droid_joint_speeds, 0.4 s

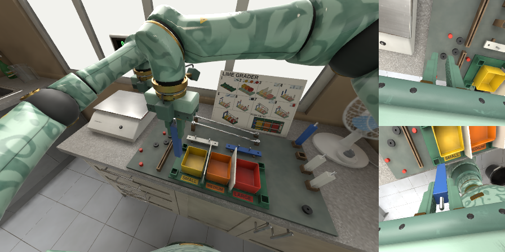R joints 119 4 -95 95 -98 103 -105, 366 52 277, -1 -1 -100, -32 -95 1, 19. L joints 90 21 -69 58 123 -131 -113, 597 192 212, 0 0 -100, -26 -97 0, 16. Torso joints 400. Base. Camera 128 4 531, 72 3 -69, 4 -100 0

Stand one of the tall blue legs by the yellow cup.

[-0.38, -0.15, -0.23, 0.05, -0.23, -0.37, 0.22, 1.00, 0.00, 0.01, 0.00, 0.01, 0.00, 0.00, 0.00, 0.86, 0.000, 0.000, 0.000, 0.000]
